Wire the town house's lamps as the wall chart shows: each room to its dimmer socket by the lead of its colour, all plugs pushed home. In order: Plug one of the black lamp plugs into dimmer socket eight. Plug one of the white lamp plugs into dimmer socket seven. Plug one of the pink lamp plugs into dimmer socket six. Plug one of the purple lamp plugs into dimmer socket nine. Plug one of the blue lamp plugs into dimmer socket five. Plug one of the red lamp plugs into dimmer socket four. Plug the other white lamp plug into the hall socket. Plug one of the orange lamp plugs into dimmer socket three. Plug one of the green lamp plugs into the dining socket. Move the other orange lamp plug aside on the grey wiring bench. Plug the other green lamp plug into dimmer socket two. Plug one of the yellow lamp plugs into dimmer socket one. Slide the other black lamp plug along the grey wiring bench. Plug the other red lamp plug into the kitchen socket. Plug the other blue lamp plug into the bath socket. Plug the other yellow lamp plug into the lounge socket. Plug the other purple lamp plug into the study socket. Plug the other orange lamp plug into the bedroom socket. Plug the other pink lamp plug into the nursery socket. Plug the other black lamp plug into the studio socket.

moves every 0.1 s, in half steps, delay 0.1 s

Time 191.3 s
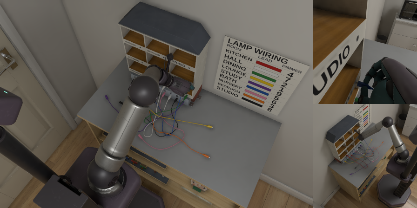C558 R528784453525587543586500450000t517536606i518557608m507546563r490543556l478542551e485681378

R509494516
R508496514
hold
hold
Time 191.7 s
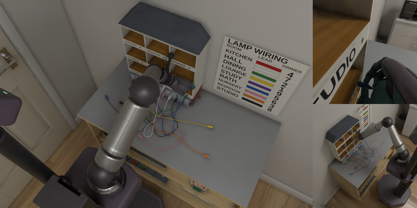C558 R529783454525587543586500450000t516536606i518557608m507546563r490543556l478542551e486682378

hold
R502496504t502510495i502489493
R499496498t501500500i500499500
Rt500498500i500502500
R498494496t500496500i500504500
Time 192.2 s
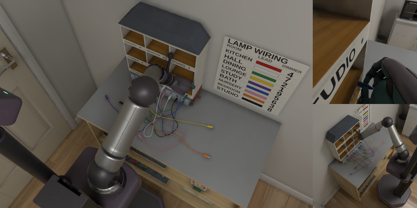C558 R529783454525587543587500450001t516535606i518557609m507546563r490543556l478542551e485682378

R492480486t500493500i499508499m500499503r500499502l500499502
R485462472i499507499m500499505r500500504l500499503
R476448452t501498501i499504500m500500506r500499504l501498505
R472450433500502500500m500500506r500497504l501499503
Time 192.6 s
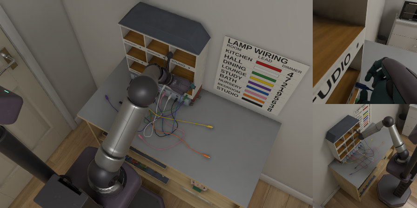C558 R527778451525586544587500450011t517529606i517565608m507545568r490542559l478541554e483677374

R491480409500510500500i500499500m500499505r500498504l501498505
R516518393500518500500m500499504r500499505
R544554382498524501500
R561574384500528500500l500500501
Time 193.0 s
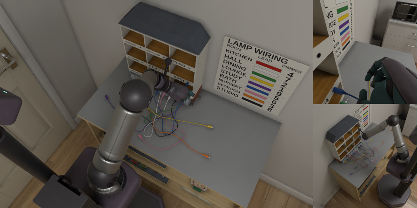C558 R528779435528586542582500443009t517530607i517565608m507544573r490540565l479539559e481672367

R570592395500530500500l500500501
R576604410500532500500
R580616433500532500500e575576541
R580624454500532500500m499500501e580594550
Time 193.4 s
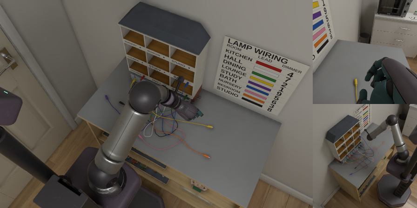C558 R539793421534586537573500431009t517530607i517565608m507544573r490540566l478539560e486676369

R574628473500530500500e576606554
R564624488500528500500e565612556
R546608500499524498500
R530588509499520498500
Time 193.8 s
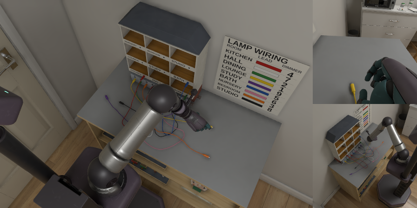C558 R551814416540587530560501420009t517530607i518565608m506544574r490540566l478539560e499693377

R514556508500514500500
R505526504500508500500
R500506500
hold
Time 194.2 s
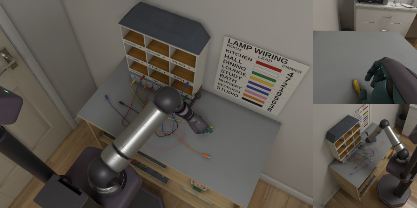C558 R554823417542587527553500415009t517530607i518565608m506544574r490540566l478539560e503704383

hold
R514508504t499494500i499506500
R527520508t499492501i499507500
R536530507
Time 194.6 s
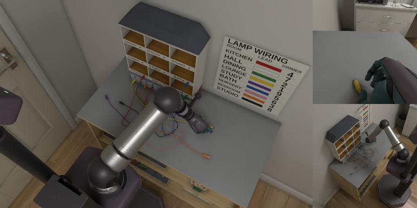C558 R556825418542587527553500415016t517525607i517569608m506544574r490540566l478539560e504706383

R532534508t500497499
R520532503
R509528500t500500499
R504518498
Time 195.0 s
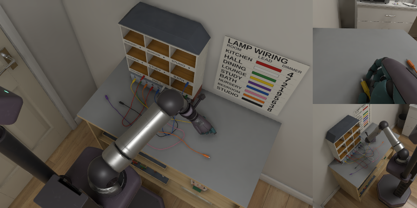C558 R560830419542587526553500415020t517522606i517572608m506544574r490540566l478539560e506711384

hold
hold
hold
R499500498t501505500i501495500
R499498498
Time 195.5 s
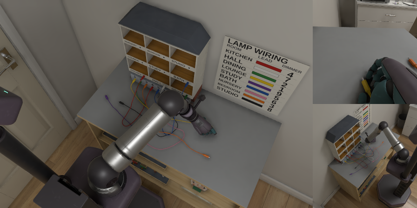C558 R560831419542587527553500415020t517522606i517571608m506544574r490540566l478539560e506713385

Ri500495500
Ri500495500
Rt500501500i501495500
Rt500502500i501495500
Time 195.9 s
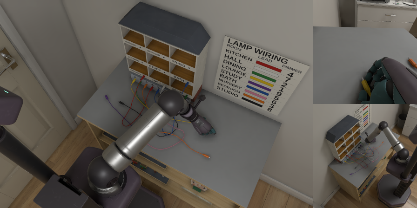C558 R560831419542587527553500415011t518528606i518564608m506544574r490540566l478539560e506713385

Rt500503500i501495500
Rt500504500i500495500
Rt500504500i500495500
Rt500504500i500495500
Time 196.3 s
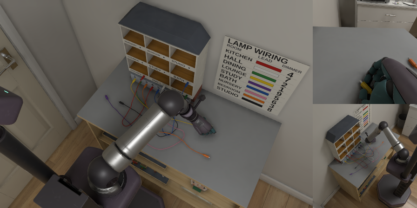C558 R560831419542587527553500415006t518531606i518559608m506544574r490540566l478539560e506713385

Rt500498500i500497500
Rt500505497i501493496m500500498r500500499l501500499
Rt502512493i503488491m501500497r500500497l501500497
Rt502517491i503486490m501500497
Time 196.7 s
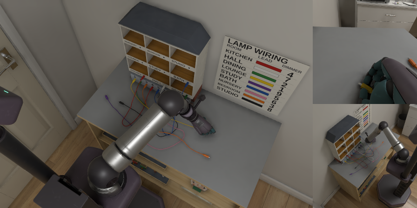C558 R560831419542587527553500415001t517533606i519555607m506543573r490540565l479539559e506713385

Rm500500497r500500497l501500497
R499498498t502515493i503486492m500500497r500500497l501500497
R499496498t501510495i502489494m500500497
Rt501508496i502491495m500500497r500500497l500500498
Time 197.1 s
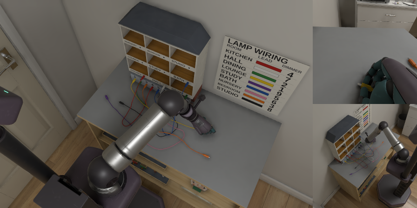C558 R560831419542587527553500415000t517534606i519556608m507544568r490540561l480539555e506712385

Rm500500497l500500498
Rm500500497r500501497
hold
Ri499491494m500501498l500501499
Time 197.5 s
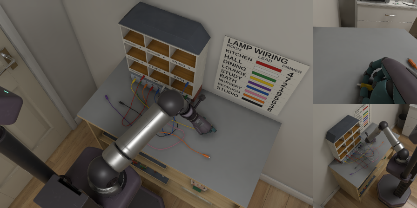C558 R560831419542587527553500415000t518534606i521556608m507544565r491540558l479539553e506712385

hold
R500490500m500501498r499501499l500501499
R500476500
R499464498
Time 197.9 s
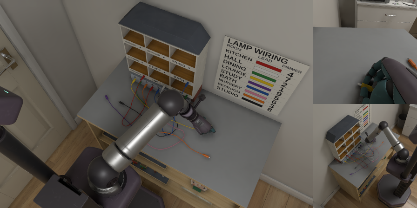C558 R560830419542587527553500415001t517534606i519556608m507545563r490541557l479540552e506712385

R499458498r500502499l500501499
R499466498
hold
hold
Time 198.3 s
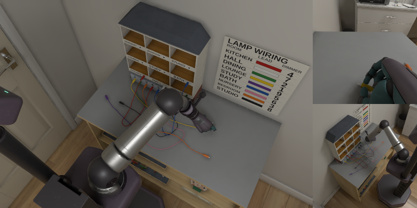C558 R560824419542587527553500415001t517534606i519556608m507545562r490543556l478541551e505707383

R499496498
R499498498
hold
R498502496
R490508490500504500500
R481518483500510500500
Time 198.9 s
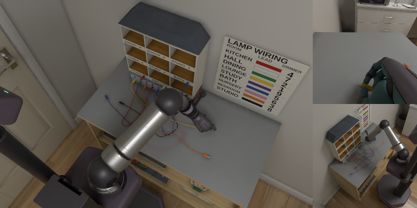C558 R560824419542587527553500415001t517534606i519556608m507545562r490543556l478541551e505707383

R477524479500514500500
R478528480500514500500
R485530485
R490528490
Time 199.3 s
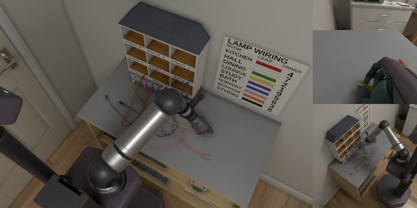C558 R557828416544587523547500412001t517534606i519556608m507545562r490543556l478541551e505710384

R494520494500502500500
hold
hold
Rt502509496i502490494
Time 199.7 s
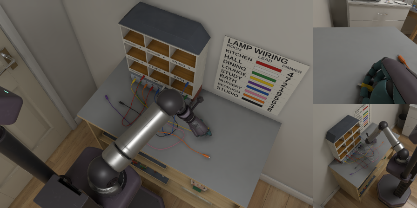C558 R556831415545587523546500411001t518534606i519556608m507545562r490543556l478541551e506712385

Rt501504498i501495497
Rt500499500i500501500
Rt500497500i500502500
Rt500495502i500505500
Rt500494502i499508500m500499503r500498502l500499501
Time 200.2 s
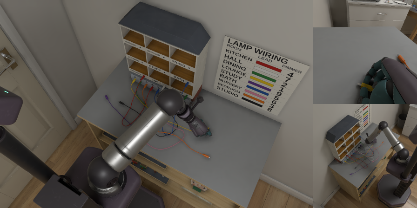C558 R556831415544587523546500411002t518533606i519557608m507545562r490543556l478541551e506712385

Rt499497500i499506500m500499506r500499504l500499503
Rt499497500r500497504l501498506
Rm500500506r500499506
Rm500500506r500500504
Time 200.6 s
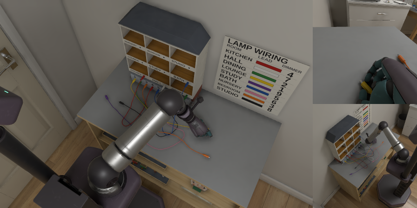C558 R556831415544587523546500411010t518528606i518564608m507544568r490541560l479539555e506712385

Rt500501499i500498499r500500505l500500503
R498500496t500503499i500497499m499500500r500500501l500500501
R493498495m500500497r500500498l500501499
R489498492t500501501i500501501m500500501r500500501l500500501
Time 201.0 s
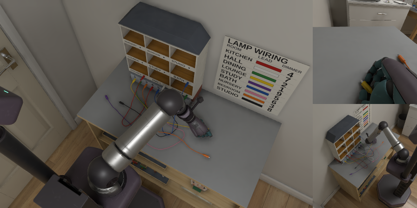C558 R556831415544587523546500411008t518530606i518562607m506544572r490540564l479539558e506712385

R487500493t500500501i500502501
R490500494
Rm500500501
hold
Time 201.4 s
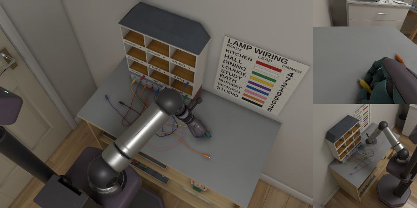C558 R554831414544587523546500411008t518531606i518563608m506543574r490540566l478539559e505711385

hold
Ri499501500
R499500498500504500500
R496500500500514500500t499499500
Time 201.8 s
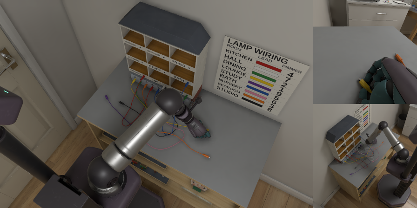C558 R554831414544587523546500411008t518531606i518564608m506543574r490540566l478539559e505711385

R494500501500524500500
R495500503500522500500
hold
R497500499
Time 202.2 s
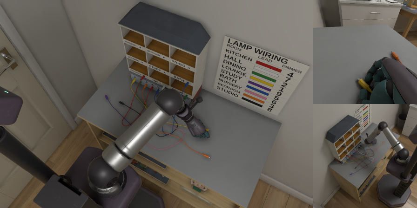C558 R553831414547587518536500407009t517530606i518564608m506543574r490540566l478539559e505713386

hold
Ri500499500
Rt500501501
Rt500504500i501495500
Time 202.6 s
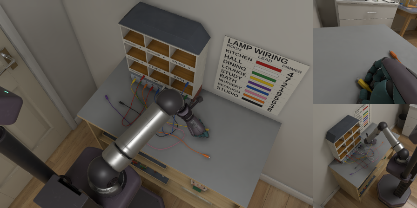C558 R553831414547587517535500406008t517530606i518564608m506543574r490540566l478539559e505713386

hold
R501498497t500504500i501495500
Ri500495500
Rt500502499i500496498
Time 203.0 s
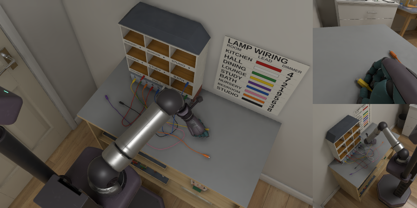C558 R553831414547587517535500406002t518534607i518559608m506543574r490540566l478539559e505713386

Rt501508495i502491494m500500497r500500497l501501498
R500490500
R500474500t501506497i501494497m500500497r500500497l501501497
R499462498t501507497i501492496m500500497r500500497
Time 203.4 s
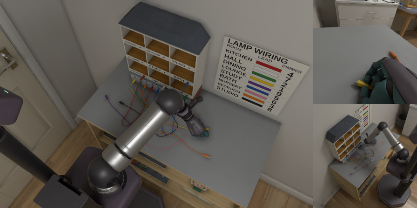C558 R553831414547587517535500406000t518535605i519557607m506543571r490540563l479540557e505713386

R499456498m500500497l500500498
R499466498t501508497m500500497r500500497l500500498
R499478498i501491496m500500497l500500498
Rm500500497r500501497l500501498
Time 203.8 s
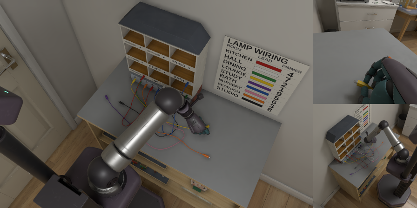C558 R553824414547587517535500406000t517536605i519557607m507543567r490540560l479540554e504708384

hold
Rm500501497r500501498l500501498
hold
R497494495r499501498l500501498
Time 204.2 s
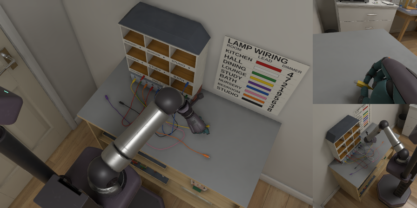C558 R553824414547587517535500406000t517535606i519556608m507544564r490541557l478541552e504707384

R484474479502492499500
R465448462502484499500
R444424449500478500500
R426410445500472500500t502509496i502491495r500501500
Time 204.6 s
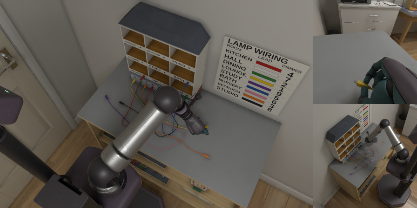C558 R550819411546586520540500408000t517535606i519556608m507544563r490542556l478542551e503703382

R407402451500470500500t502511494i502489493m500501500
R390400462500468500500t503513493i503487492
R374404483500468500500t503515492i503486491
R365412504498468501500t503517490i504484489
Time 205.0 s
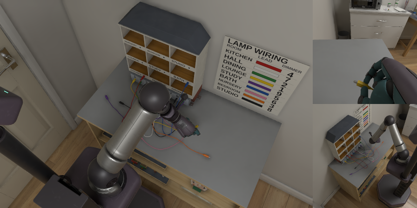C558 R534803404542586528555500417000t518536606i519556608m507545563r490543556l478542551e493684373

R358428533498472501500t503518489i504483488
R357442556498474501500
R357456577500478500500t503519488i504481487
R358462586500480500500e456496529
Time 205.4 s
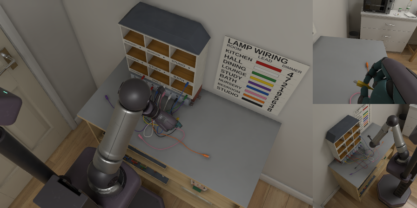C558 R508790411536587534569500428000t518536606i519556608m507545563r490543556l478542551e477671369

R360466593500482500500
R365468600501482502500
R377474612501484502500
R391480624501488502500
